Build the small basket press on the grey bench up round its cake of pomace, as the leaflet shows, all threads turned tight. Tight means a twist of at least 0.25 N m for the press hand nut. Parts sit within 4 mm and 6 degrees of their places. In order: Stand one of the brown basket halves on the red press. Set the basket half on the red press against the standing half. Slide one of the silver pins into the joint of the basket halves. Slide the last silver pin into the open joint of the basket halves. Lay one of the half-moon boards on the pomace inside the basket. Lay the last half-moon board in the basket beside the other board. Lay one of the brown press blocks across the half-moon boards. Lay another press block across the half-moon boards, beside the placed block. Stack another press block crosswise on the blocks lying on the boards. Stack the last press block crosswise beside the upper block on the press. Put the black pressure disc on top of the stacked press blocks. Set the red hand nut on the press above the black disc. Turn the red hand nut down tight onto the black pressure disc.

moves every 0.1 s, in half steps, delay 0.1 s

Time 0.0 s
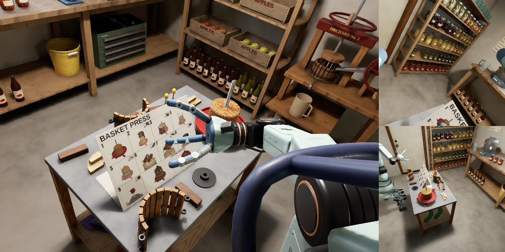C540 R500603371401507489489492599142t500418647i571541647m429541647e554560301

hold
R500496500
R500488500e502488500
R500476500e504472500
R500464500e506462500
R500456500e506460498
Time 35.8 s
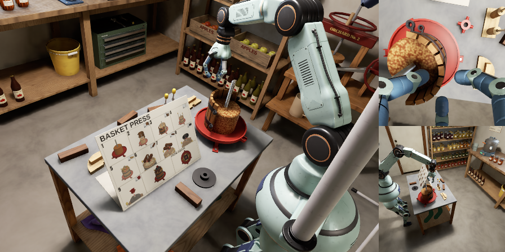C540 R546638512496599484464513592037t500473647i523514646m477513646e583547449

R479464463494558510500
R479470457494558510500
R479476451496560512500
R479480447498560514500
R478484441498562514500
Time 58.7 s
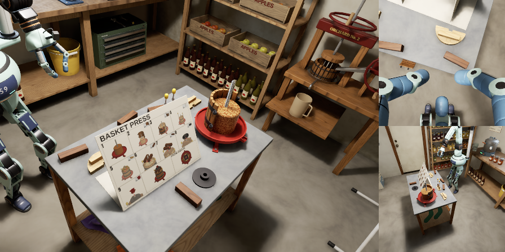C540 R396628463542588480423523440037t500473647i523514646m477513646e308518504

B501529471
B501527473
B500526474
B500525475
B501524476
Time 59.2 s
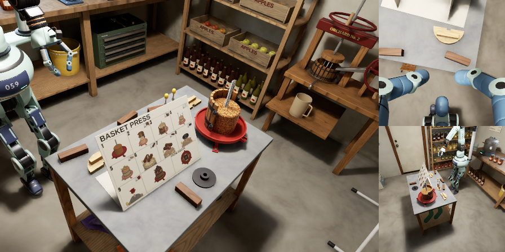C540 R397628466540588476417523449037t500473647i523514646m477513646e315518517

B501523477
B500521479
B500520481
B500519482
B500517483
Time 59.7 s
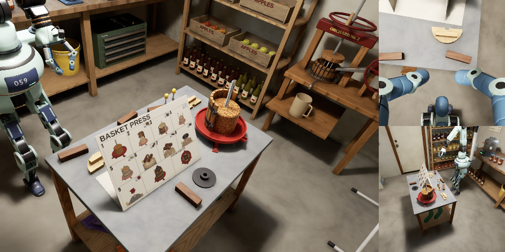C540 R399628469538588472413523456037t500473647i523514646m477513646e321518526

B500516484
B501514486
B501513487
B500511489
B500509491
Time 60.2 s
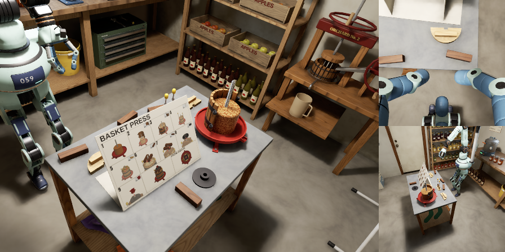C540 R400628470536588470411523461037t500473647i523514646m477513646e326518532

B500508492
B500506494
B500505495
hold
B500502498
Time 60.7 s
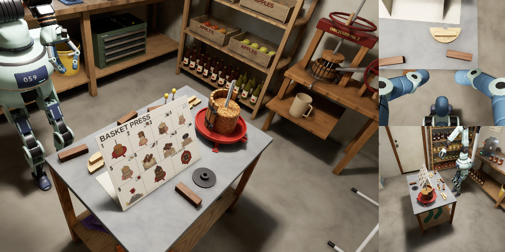C540 R401628471535588469410523464037t500473647i523514646m477513646e328518535

hold
B499503500
B498507501
B498511500
B498514500
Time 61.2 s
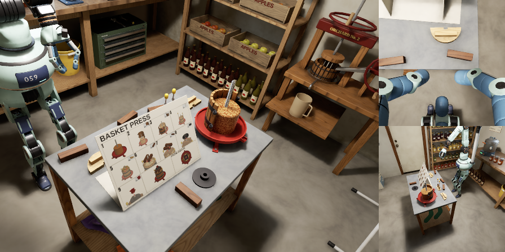C540 R401628472535588469410523464037t500473647i523514646m477513646e329518536

B497517500
B496520500
B496522500
B496524500
B495527500
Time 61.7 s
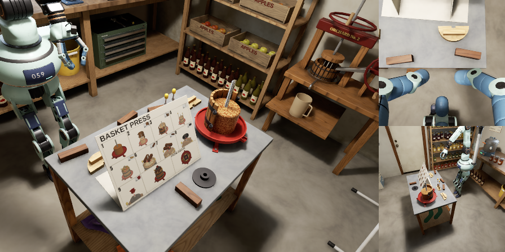C540 R406628481535588469410523464037t500473647i523514646m477513646e334518545

B495530501
B494532501
B494534500
B494536500
B493536500
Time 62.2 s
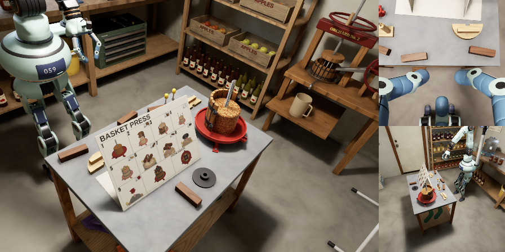C540 R415628495535588469410523464037t500473647i523514646m477513646e343518559

B493537500
B493538501
B493539501
B493539500
B493538500
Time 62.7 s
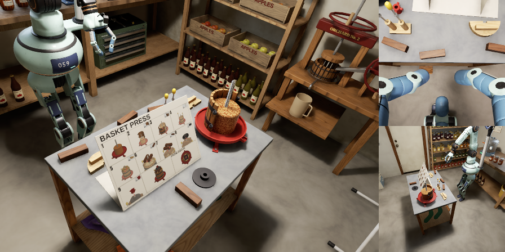C540 R426628514535588469410523464037t500473647i523514646m477513646e354518577

B493537500
B494537500
B494537501
B494535501
B494533500
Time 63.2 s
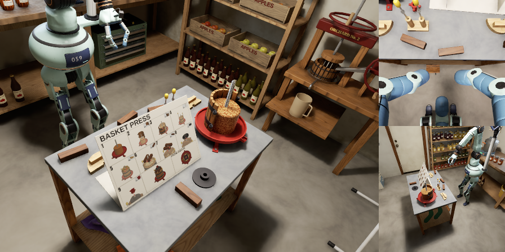C540 R437628532535588469410523464037t500473647i523514646m477513646e365518596

B494530500
B494528500
B495526500
B496524500
B497522500
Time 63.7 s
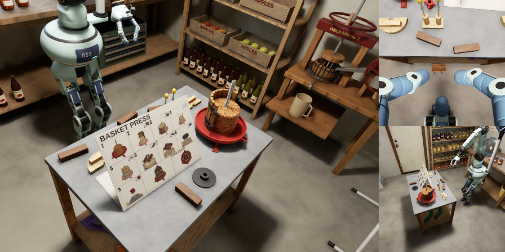C540 R446628547535588469410523464037t500473647i523514646m477513646e373518610

B497519500
B497515501
B497512501
B498509500
B499506500
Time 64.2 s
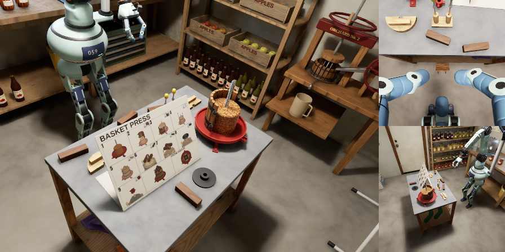C540 R451628555535588469410523463037t500473647i523514646m477513646e378518619

hold
hold
hold
hold
hold
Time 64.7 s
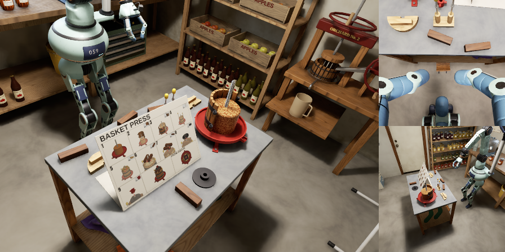C540 R452628556535588469410523463037t500473647i523514646m477513646e379518620

hold
B508503499
B521508498
B533513497
B538515497
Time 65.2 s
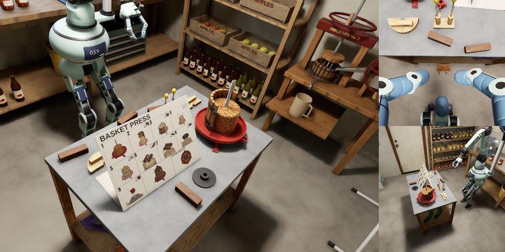C540 R454627555536588469410524464037t500473647i523514646m477513646e383518619

B533513497
B518507499
hold
hold
hold
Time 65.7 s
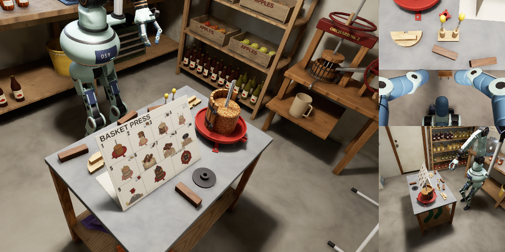C540 R469628549535589469409523464037t500473647i523514646m477513646e397518613

hold
hold
hold
hold
hold
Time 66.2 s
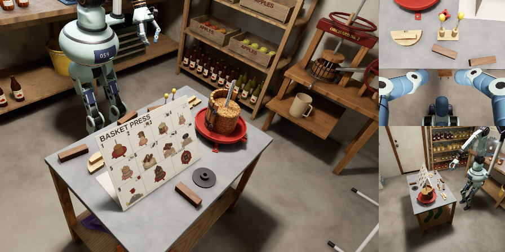C540 R468628549535588469410523464037t500473647i523514646m477513646e396518614

R500506500
R500516500e500514500
R498526502e498526502
R496532504e496538504
R498530502500500500500e494544506
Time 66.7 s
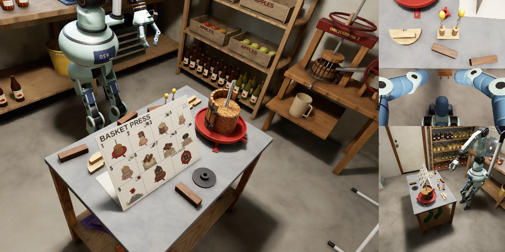C540 R468632549534589469409523464037t500473647i523514646m477513646e396521613

R500542500e496550504
R502548498e498550502
R502548498e502548500
R502542498e500546500
R502536498e496542502
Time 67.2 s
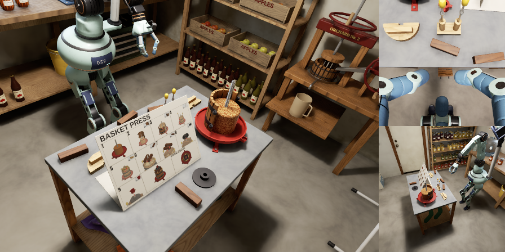C540 R467644550534589469409523464037t500473647i523514646m477513646e396534614

R500538500e498542502
R500538500e498540502
R502542500e500540500
R502540500e500540500
R500540500e500540500
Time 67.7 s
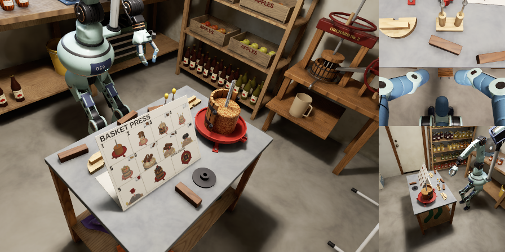C540 R468655550534589469409523464037t500473647i523514646m477513646e396546614

R500538498e500538500
R500538498e500538500
R502540500e502538498
R502542500e502538498
R500540500e500538500
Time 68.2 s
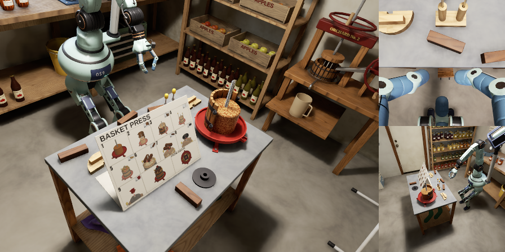C540 R468666549534589469409523464037t500473647i523514646m477513646e396556614

R500542500e500540500
R500540500e500540500
R502542498e500542500
R500542498e500542500
R500542500e500542500
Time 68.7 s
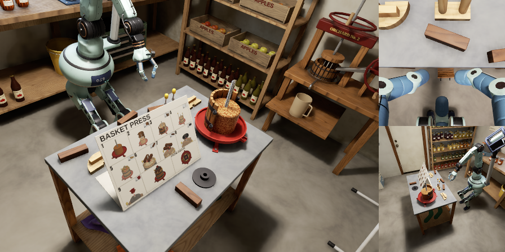C540 R468677549535589469409523464037t500473647i523514646m477513646e396568613

R500540500e500542500
R500542500e500542500
R500540500e498542502
R500540500e498542502
R500540500e498542502
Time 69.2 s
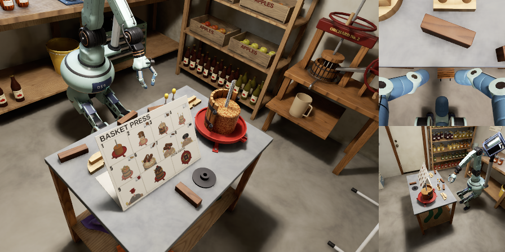C540 R468689549535589469409523464037t500473647i523514646m477513646e396579614

R500538500e498540502
R500538500e498538502
R500534500e496536502
R500526500e494534506
R500518500e496522504
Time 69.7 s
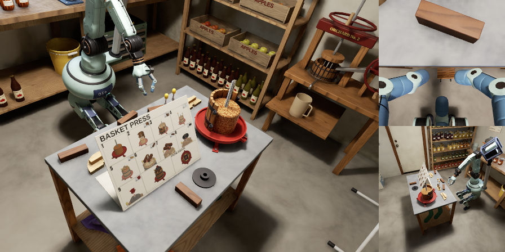C540 R468699549535589469409523464037t500473647i523514646m477513646e396590614

R500510502e498510502
Re500502500
R500502500
R500502498500500498500
hold
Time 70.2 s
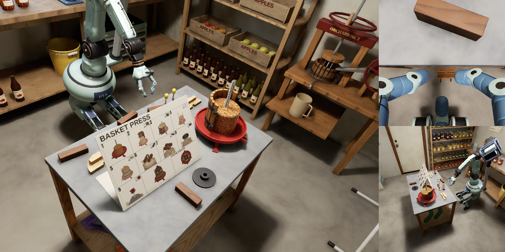C540 R468702550534589469409523464037t500473647i523514646m477513646e395594615

hold
R494522518500492506500
R489546538500480514500
R487570552501468520500
R488588558501460524500
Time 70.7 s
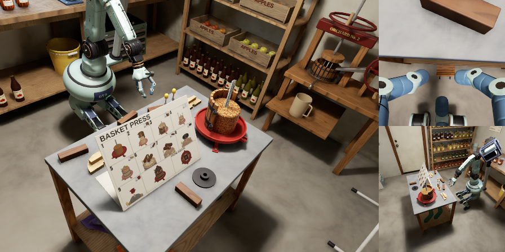C540 R467707554533590472411519458037t500473647i523514646m477513646e396594614

R492602558503452526500
R495608550503446526500
R501614538505444524500
R505618530505446520500
R507616520504450516500
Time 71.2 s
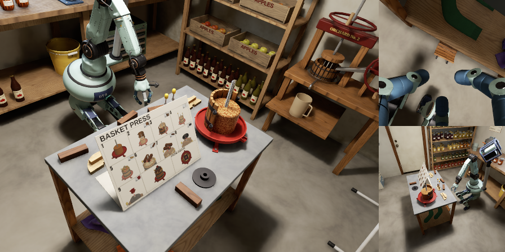C540 R465735568520597486438501422037t500473647i523514646m477513646e413601601

R506616510504452514500
R502616502502458512500
R500612500502462510500
R498604500502466506500
R496594500500470504500
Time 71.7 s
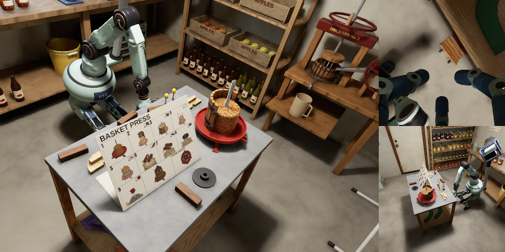C540 R466767570510599495476498403037t500473647i523514646m477513646e437622586

R494590502500472504500
R492592504498472506500
R490596504496474506500
R488604506492472506500
R488616510490468506500
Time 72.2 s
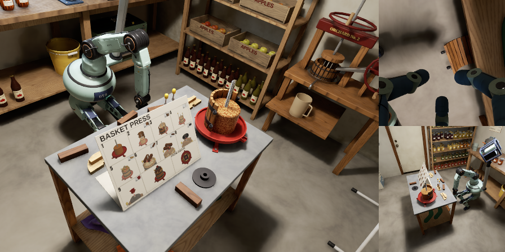C540 R464794571506600498503498400037t500473647i523514646m477513646e450645577

R488620514488470506500
R490622518484470506500
R498620518478472509500
R504620516472474509500
R508622506470472509500
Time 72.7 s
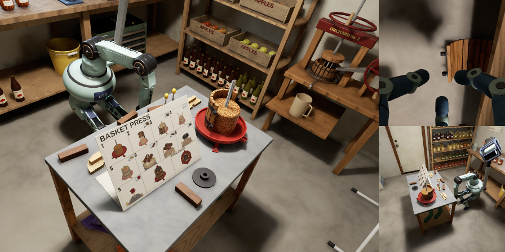C540 R461827574500599485531486406037t500473647i523514646m477513646e462679579

R510622494470470507500
R512614484472470505500
R511608476474468505500
R511594472478470503500
R511574474482474500500
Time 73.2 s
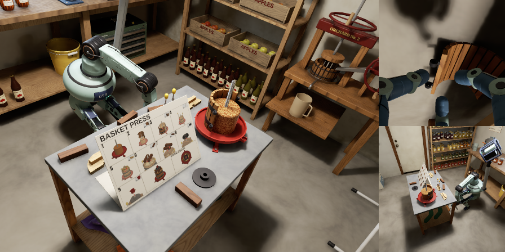C540 R463859571500592460557467425037t500473647i523514646m477513646e463716590

R509558476486478500500
R507544480488482500500
R506524488
R504508496498496498500
hold
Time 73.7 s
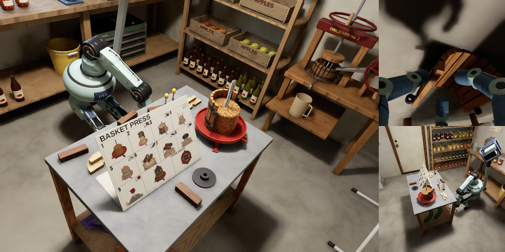C540 R465874565506586450569460440037t500473647i523514646m477513646e456734594

R500500500
R500502498
R500512492
R498524484
R498530482
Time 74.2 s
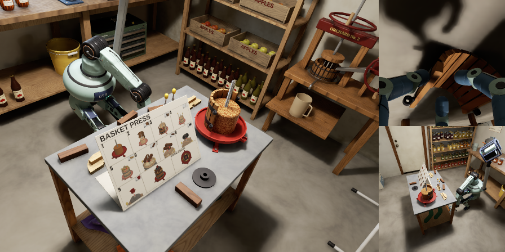C540 R465875565507586449570459441037t500473647i523514646m477513646e455735593

R500528482
R502526486502500498500
R502526486
R502524486
R502522488
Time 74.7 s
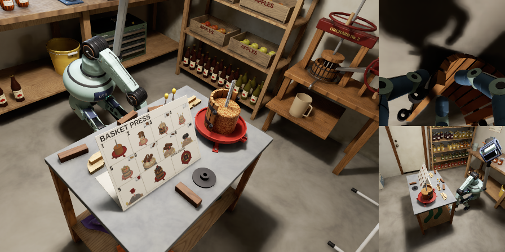C540 R465883560507586450569459440037t500473647i523514646m477513646e449743593

R502512492
R502504498
hold
hold
Rt500504500i498498500m502499500
Rt500505500i497498500m504498500
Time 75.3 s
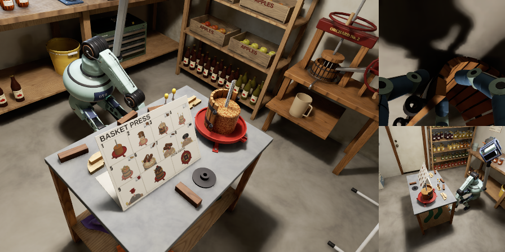C540 R465886558508586450569459440037t500473647i523514646m477513646e446746593

Rt500505500
Rt500505500i497498500m504498500
Rt500505500i497498500m504498500
Rt500505500i497498500m504498500
Rt500499500i497498501m504498501
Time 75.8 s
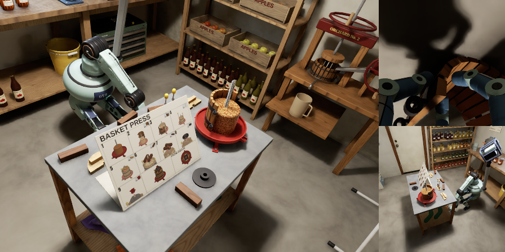C540 R465886558508586450569459440026t500480647i519511646m482511646e446746593

Ri497498500m504497500
Ri496498500m504497500
Ri496497500m505497500
Ri496497500m505497500
Ri496497500m505497500
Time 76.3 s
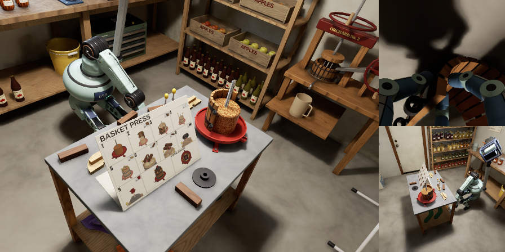C540 R465886558508586450569459440019t500479647i514508647m487507647e446746593

Ri495497500m505497500
Ri495497500m505497500
Ri495497499m505497499
Ri495497500m501499499
Rt500504499i495497498m505496497
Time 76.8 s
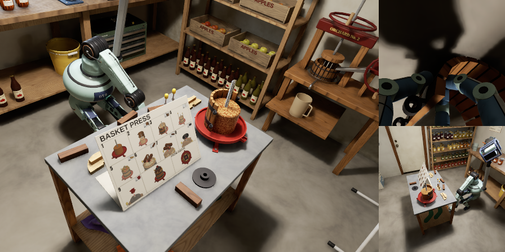C540 R466886558508586450569459440011t500478647i509505647m493505648e446746593

Rt500518492i481488486m521487485
Rt500529483i469481470m534480469
Rt500534477i464478460m538477458
Rt500533478i465479462m537478459
hold
Rm537477459
